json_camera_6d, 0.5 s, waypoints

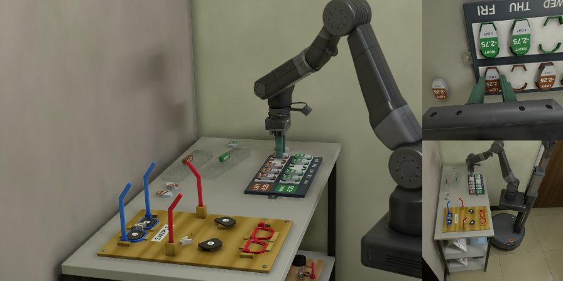R 222 38 2243, 5 96 29, -29 29 -91, 27. Base. Camera 720, -4 -96 -29
{"arm": {"position": [0.222, 0.038, 2.243], "rotation": [0.955, 0.042, -0.292, -0.292, 0.286, -0.913], "gripper": 0.027}, "base": [0.000, 0.000, 0.000]}

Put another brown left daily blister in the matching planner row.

{"arm": {"position": [0.222, 0.040, 2.243], "rotation": [0.954, 0.041, -0.298, -0.297, 0.285, -0.911], "gripper": 0.040}, "base": [0.000, 0.000, 0.000]}
